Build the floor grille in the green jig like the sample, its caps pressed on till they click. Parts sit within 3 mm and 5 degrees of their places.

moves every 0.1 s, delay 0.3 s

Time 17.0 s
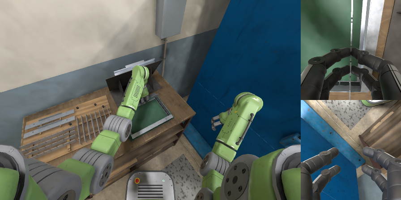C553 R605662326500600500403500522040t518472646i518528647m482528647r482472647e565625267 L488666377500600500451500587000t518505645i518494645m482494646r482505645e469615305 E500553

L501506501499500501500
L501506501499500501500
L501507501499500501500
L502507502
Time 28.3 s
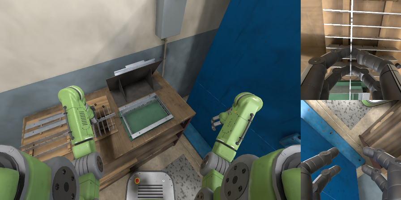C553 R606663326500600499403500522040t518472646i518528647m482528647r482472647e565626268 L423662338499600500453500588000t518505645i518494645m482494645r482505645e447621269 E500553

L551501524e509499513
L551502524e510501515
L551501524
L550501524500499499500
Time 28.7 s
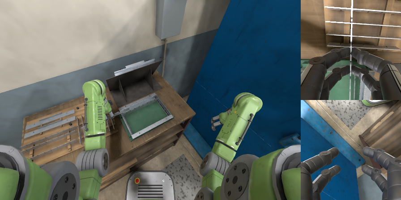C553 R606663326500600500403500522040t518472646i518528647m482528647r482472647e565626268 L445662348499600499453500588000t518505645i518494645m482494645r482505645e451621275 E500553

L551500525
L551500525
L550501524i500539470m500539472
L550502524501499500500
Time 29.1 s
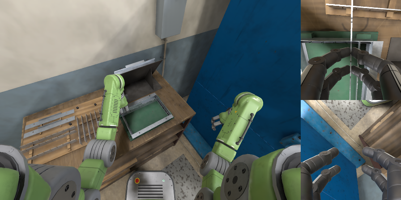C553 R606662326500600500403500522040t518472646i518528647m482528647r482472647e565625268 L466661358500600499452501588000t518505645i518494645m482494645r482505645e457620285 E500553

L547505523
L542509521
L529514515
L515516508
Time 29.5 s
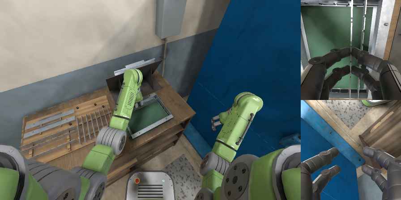C553 R605662326500600500403500522040t518472646i518528647m482528647r482472647e565625268 L484662366499600499451500587000t518505645i518494645m482494645r482506645e466618295 E500553

L505513503
hold
hold
hold
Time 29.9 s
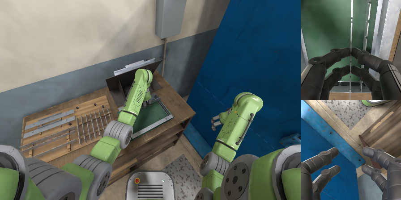C553 R605662326500600500403500522040t518472646i518528647m482528647r482472647e565625267 L492667369500600500451500587000t518505645i518494645m482494645r482506645e470618299 E500553

L502502502
hold
L501502501
L500504501499500501500
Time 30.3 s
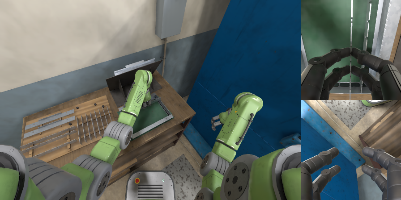C553 R605662326500600500403500522040t518472646i518528647m482528647r482472647e565625268 L492668369500600500451500587000t518505645i518494645m482494645r482506645e470619299 E500553

L500506501498500502500
L501506502498501502500
L502506502
L502507502
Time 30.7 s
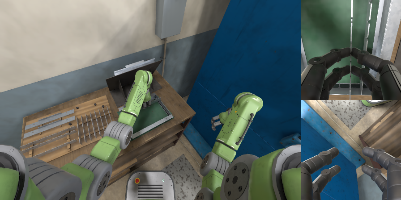C553 R605662326500600500403500522040t518472646i518528647m482528647r482472647e565625268 L492669369498600498451501587000t518505645i518494645m482494645r482506645e470619299 E500553

L502506502
L503504502
L504503503
L503503503
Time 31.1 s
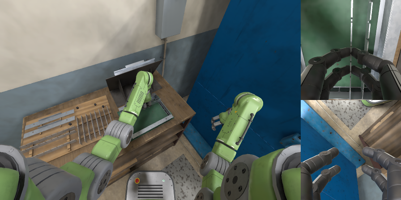C553 R605662326500600500403500522040t518472646i518528647m482528647r482472647e565625267 L492671370498600498452501588000t518505645i518494645m482494645r482506645e471619300 E500553

L502504502
L502505502
L501506501501500499500
L501506501
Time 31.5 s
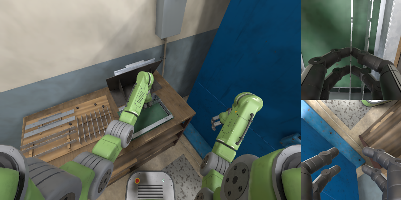C553 R605662326500600500403500522040t518472646i518528647m482528647r482472647e565625268 L493672370498600498452501588000t519505645i518494645m482494645r482506645e471619300 E500553

L500507501501500499500
L500507501
L500507501
L501506501
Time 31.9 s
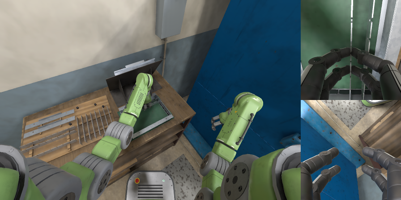C553 R605662326500600500403500522040t518472646i518528647m482528647r482472647e565625268 L493674370499600499452500588000t519505645i518494645m482494645r482506645e470621299 E500553

L501506501
L501506501
L501506501
L501506501
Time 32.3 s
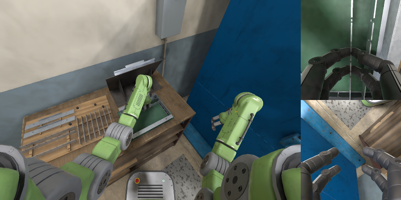C553 R605662326500600500403500522040t518472646i518528647m482528647r482472647e565625268 L492677370500600499452500588000t518505645i518494645m482495645r482506645e470622298 E500553

L501505502
L501503502
hold
hold
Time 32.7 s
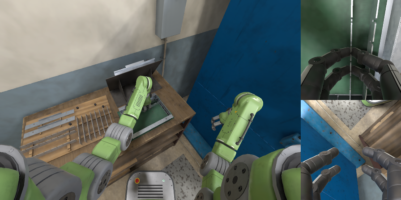C553 R605662326500600500403500522040t518472646i518528647m482528647r482472647e565625268 L492679370500600499452500588000t518505645i518494645m482495645r482506645e470622298 E500553

hold
hold
L501503502
hold
Li500539469m500538472r500462470
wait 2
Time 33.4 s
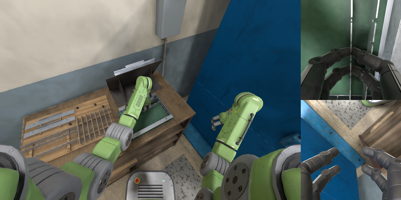C553 R605662326500600500403500522040t518472646i518528647m482528647r482472647e565625268 L492679370500600500452500588000t519505645i518494645m482495645r482506645e470622299 E500553

L501501502
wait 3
L501501501
hold
hold
Lt500474482i500538469m500537472r500463470
Lt500478486i500534475m500532478r500467476
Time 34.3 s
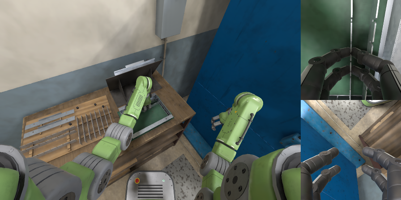C553 R605662326500600500403500522040t518472646i518528647m482528647r482472647e565625268 L492679370500600499452500588000t518505645i518494645m482494645r482506645e470622298 E500553

L501502502t500491495i500515492m500514493r500486492
Lt500502500i500498500m500498500r500502500
Lt500503500i500497500m500497500r500503500
L501503502t500503500i500497500m500497500r500503500
Lt500503500i500497500m500497500r500502500
Lt500501500i500499500m500499500
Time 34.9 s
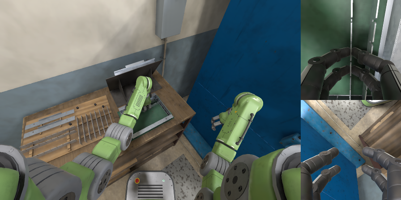C553 R605662326500600500403500522040t518472646i518528647m482528647r482472647e565625268 L492679370500600500452500588000t519507645i518492646m482493646r482508645e470622299 E500553

hold
hold
L501489501t500499500
L499477500m500499500
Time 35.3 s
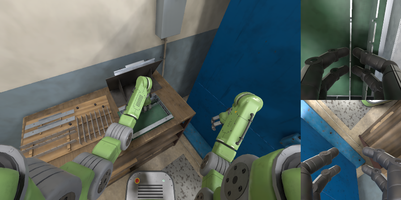C553 R605662326500600500403500522040t518472646i518528647m482528647r482472647e565625268 L492679370500600499452500588004t519510645i518490646m482490646r482509645e470622299 E500553

L488473494t500501501i500499501r500501501
L475477487499500500500t500502501m500499501
L464486481t500502501m500499501r500502501
L456495478i500499500
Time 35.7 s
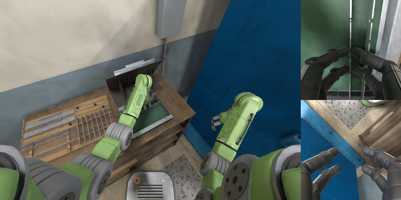C553 R605663326500600499403500522040t518472646i518528647m482528647r482472647e565625267 L490671368500600500452500588004t519509645i518489646m482490646r482510646e468621297 E500553

L452500476t500501500m500499500
L452501475499501501500t500501500
L452502475
L451502475
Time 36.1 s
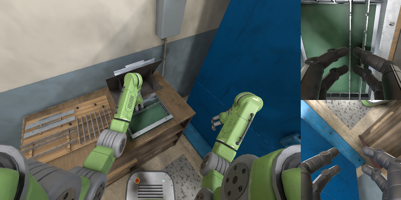C553 R605662326500600500403500522040t518472646i518528647m482528647r482472647e565625268 L472666359501600500452500588007t519511646i518488646m482488647r482512646e460623287 E500553

L451502475
L451502475
L451502475499501501500
L451502475
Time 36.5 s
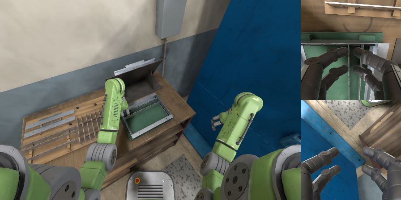C553 R606662326500600500403500522040t518472646i518528647m482528647r482472647e565625268 L451666348501600500453500588008t519512646i518488646m482488646r482512646e453625275 E500553

L452502475
L451502474
L451501474499501501500
L451501474
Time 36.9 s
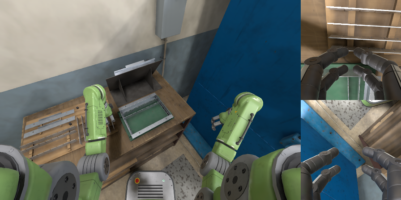C553 R606662326500600500403500522040t518472646i518528647m482528647r482472647e565625268 L432666338501600500453500589008t519512646i518488646m482488646r482512646e449625267 E500553

L451502475
L451502475
L451501475
L451500474499501501500
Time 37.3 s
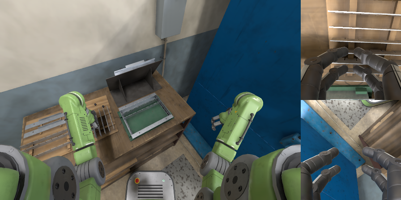C553 R606662326500600500403500522040t518472646i518528647m482528647r482472647e565625268 L410666327501600500454500589008t519512646i518488646m482488646r482512646e446623263 E500553

L451501474
L452501475
L452501474500501501500
L452501474
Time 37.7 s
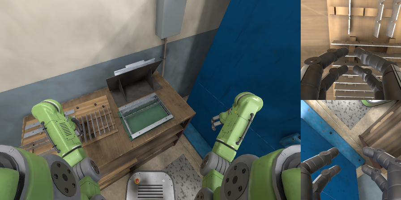C553 R606662326500600500403500522040t518472646i518528647m482528647r482472647e565625268 L389666316501600500455501589008t519512646i518488646m482488646r482512646e440621263 E500553

L454502476
L458503478
L470507484
L482508491
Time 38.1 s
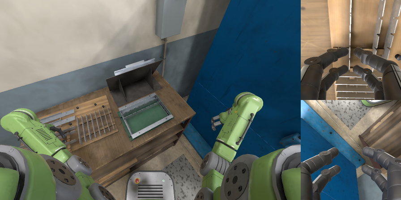C553 R606662326500600500403500522040t518472646i518528647m482528647r482472647e565625268 L368667305501600500456500590008t519512646i518488646m482488646r482512646e430619265 E500553

L492506496
hold
hold
hold
